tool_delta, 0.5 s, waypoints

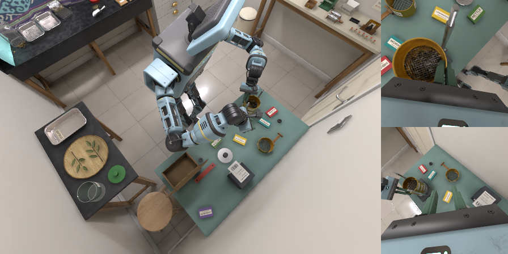R 293 808 334, 64 77 10, 14 1 -99, 34. L 344 1019 586, -14 86 -50, -97 0 26, 4. Base. Camera 1168, -2 93 37, 100 2 0

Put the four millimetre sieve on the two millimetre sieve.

R500500500 L497500505500500500496 B500500500
